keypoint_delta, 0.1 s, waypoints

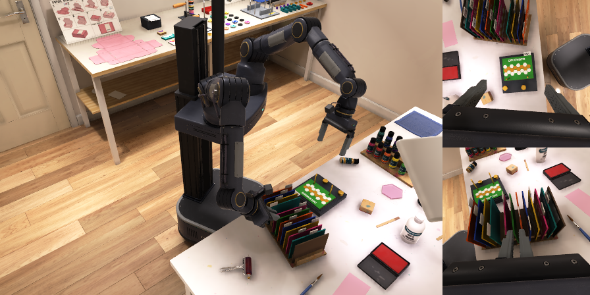R 180 927 758, 67 69 28, 33 7 -94, 10. L 413 829 1011, -21 94 -26, -45 14 88, 110. Base. Camera 1826, 0 64 77, 100 0 0

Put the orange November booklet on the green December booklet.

R499502489493508496496505497 L500499500500500503498501501 B501500500
